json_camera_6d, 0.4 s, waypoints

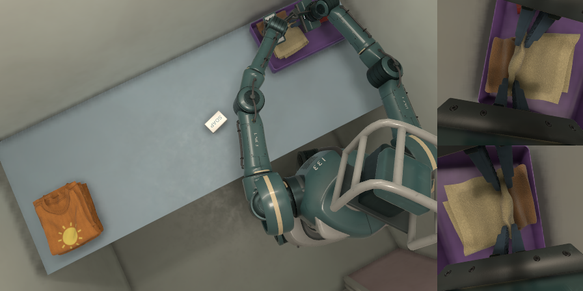R 300 -493 1282, -34 -6 94, -43 -88 -21, 8. L 215 -457 1273, 10 -28 95, 42 88 22, 11. Base. Camera 2061, 0 -13 -99
{"right": {"position": [0.300, -0.493, 1.282], "rotation": [-0.836, 0.476, -0.272, -0.430, -0.877, -0.213], "gripper": 0.008}, "left": {"position": [0.215, -0.457, 1.273], "rotation": [0.902, -0.380, -0.203, 0.420, 0.881, 0.216], "gripper": 0.011}, "base": [0.000, 0.000, 0.000]}

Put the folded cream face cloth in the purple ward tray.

{"right": {"position": [0.299, -0.494, 1.283], "rotation": [-0.836, 0.476, -0.272, -0.428, -0.877, -0.218], "gripper": 0.005}, "left": {"position": [0.214, -0.459, 1.273], "rotation": [0.902, -0.378, -0.207, 0.420, 0.879, 0.224], "gripper": 0.005}, "base": [0.000, 0.000, 0.000]}
